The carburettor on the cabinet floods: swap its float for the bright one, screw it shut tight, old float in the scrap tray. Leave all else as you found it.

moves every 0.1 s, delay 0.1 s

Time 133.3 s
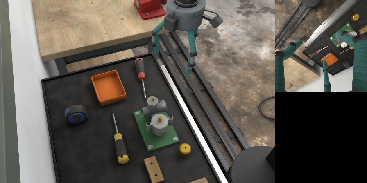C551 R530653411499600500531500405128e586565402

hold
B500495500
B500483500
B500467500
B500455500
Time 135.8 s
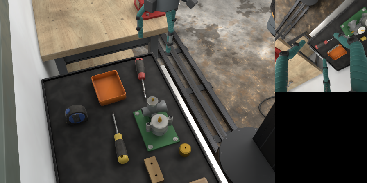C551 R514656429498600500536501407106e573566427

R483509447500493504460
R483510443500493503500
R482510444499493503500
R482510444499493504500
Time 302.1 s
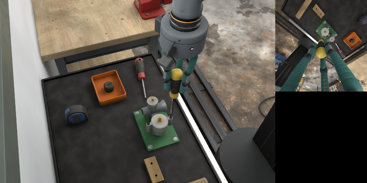C551 R522640372499600500410499456031e580552379

R500500501500443500500
R500500501500443500500
R500500501500443499500
R500500501500444499500
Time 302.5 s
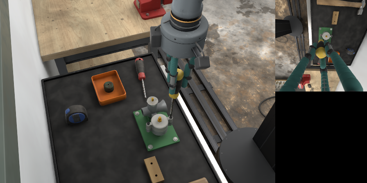C551 R522640372499600500475499403031e579550381

R499500501499444500500
R499499500499444500500e498499502
R500499500500443500500
R500500500501443500500
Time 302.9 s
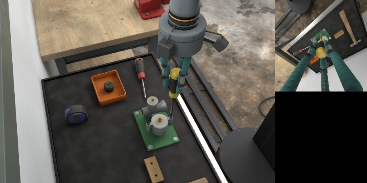C551 R522640372500600499557499418031e578549382

R499500500500443500500
R499500500500443500500
R499500500500443500500
R500499500500446500500
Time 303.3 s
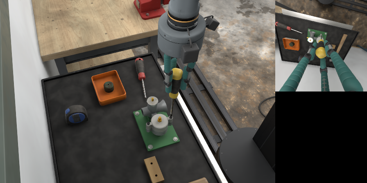C551 R521640372500600500600500490031e576547384

R500499500500459500500
R500500500500475500500
R500500500500489500500
R500500499500496500500
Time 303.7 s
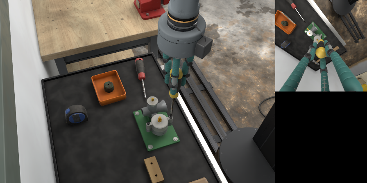C551 R521640372500600500595500532031e575546385

hold
hold
R500500501
hold
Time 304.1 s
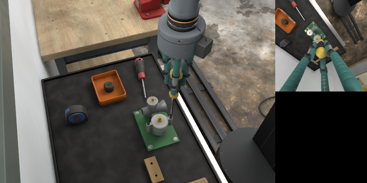C551 R521640372500600500594500534031e575546385

R500501501
R500503500
R500504500
R500504500
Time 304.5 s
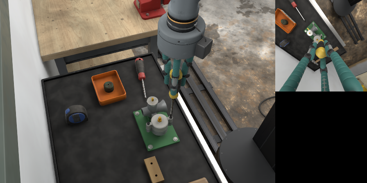C551 R521641372500600500594500533031e575547385

R501503500
hold
hold
hold
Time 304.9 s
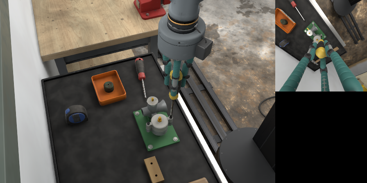C551 R522642372500600500594501533031e575547385

R500503500500522499500
R500505500500545499500
R501505500500554500500
R501505500500555500500
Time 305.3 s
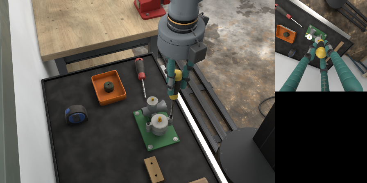C551 R522642372499600499598500480031e576547384

R500505500500555499500e503507494
R500505500500556499500
R501505499500556500500
R501505500500555500500
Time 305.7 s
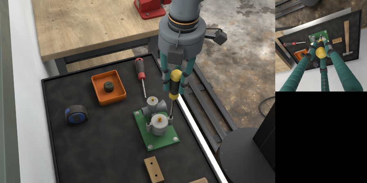C551 R522642372499600499552500414031e578549382

R500505500500554499500
R499505499500555499500
R500505499500555500500
R501505499500553500500
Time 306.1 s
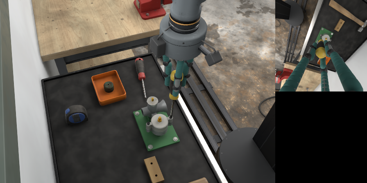C551 R522642372499600500472499404031e579550380

R500505500500543500500
R499505499500534500500
R499505500500529499500
R499505500500528500500
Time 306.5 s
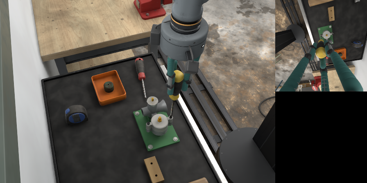C551 R522642372499600500430499429031e579551380

R500505500500529500500
R499505499500529500500e501507497
R499505499500529500500e501507497
R499505499500527500500e500505498
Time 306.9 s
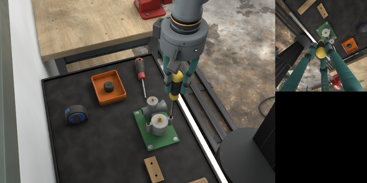C551 R522642372499600500407499464031e580553379

R499505500500521500500e500505498
R499505500500515500500
R499505500500511500500
R499505500500511500500
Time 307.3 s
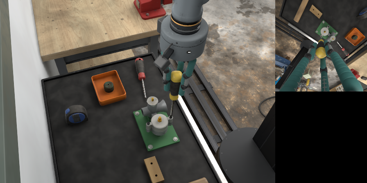C551 R522642371498600500400498491031e580554378

R499505500500511499500
R499505500500511499500
R500505500500511500500
R500505500500511500500
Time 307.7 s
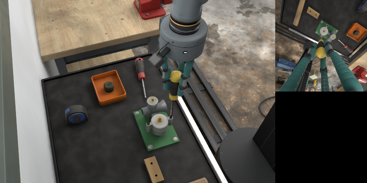C551 R522642371499600500400499505031e580555378

R500505500500511500500
R499505500500511499500
R499505500500511499500
R499505500500511499500
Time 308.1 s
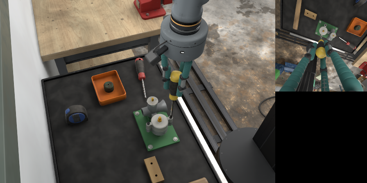C551 R522642371499600500402499518031e580555378

R500505500500512500500
R500505500500512500500
R500505500500511499500
R499500500500500500500
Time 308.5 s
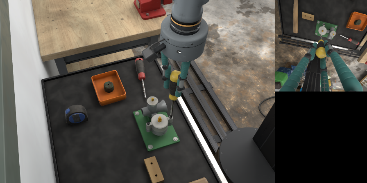C551 R522642371498600500405498531031e580555378

hold
hold
hold
hold
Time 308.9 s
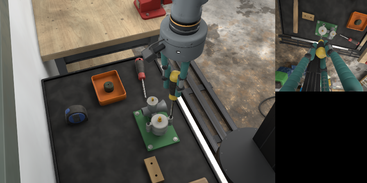C551 R522642371499600500404499528031e580555378

R499497499
R499494499500497500500
R500491500500481500500
R500491500500463500500
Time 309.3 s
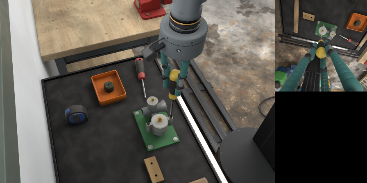C551 R522640371498600500401498516031e580554378

R499490500501451500500
R498490499501446500500
R495490499500444499500
R494492499500443499500
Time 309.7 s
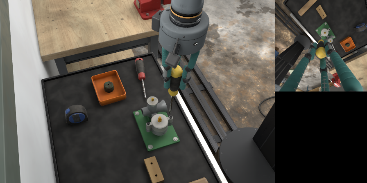C551 R521636371498600500419499441031e579550380

R492494498500443500500
R491497497501444500500
R490498497501444500500
R489499497500443499500
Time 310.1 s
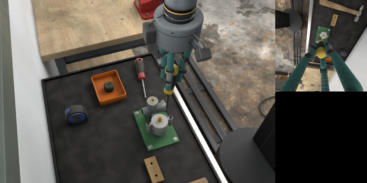C551 R517634370498600501492501400031e575550381

R489500497500444499500e488506502
R488500497500444500500
R489500496500443500500
R489500497501443500500
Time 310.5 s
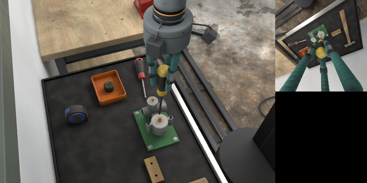C551 R512634369499600500562501422031e571552382

R488500497500444500500
R488501496500444500500
R489503496500444500500
R490504496500444500500
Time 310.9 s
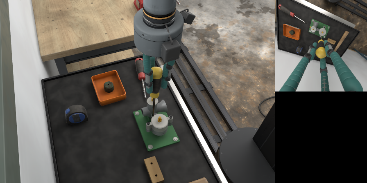C551 R507634367499600501600501507031e564556384

R491506497500447500500
R493507498501451500500
R496506498501459500500
R498506498500466500500
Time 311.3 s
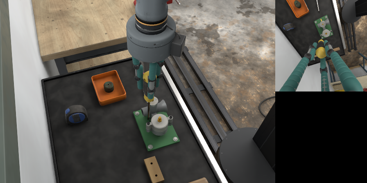C551 R504637366499600501570500572031e560559385

R499504499500475500500
R500503500500484500500
R500501501500492500500
hold
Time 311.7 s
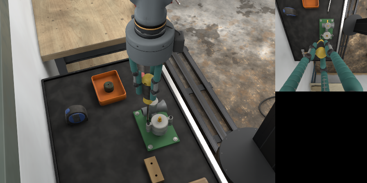C551 R504639366499600501548500588031e560560386

hold
R500501499500493500500
R501503499500487500500
R501504500500491500500
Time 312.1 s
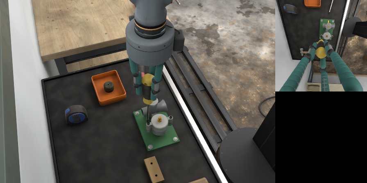C551 R504639365499600501539500592031e560560386

R500503501
R500504500
R500504500
R500503500
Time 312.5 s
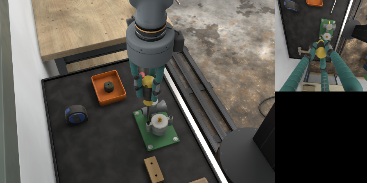C551 R504640366498600501536500593031e560560386

hold
hold
R499500500e499508500
R499497500
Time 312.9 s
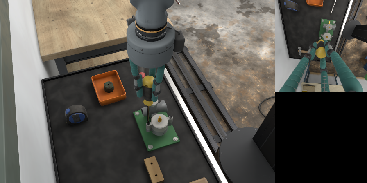C551 R504641366499600501536500593031e560561386

hold
R500498500500500500500
R501501501
R500502501
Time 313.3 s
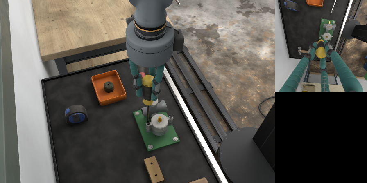C551 R504640366499600501536500593031e560562386

R500504500
R500504500
hold
hold
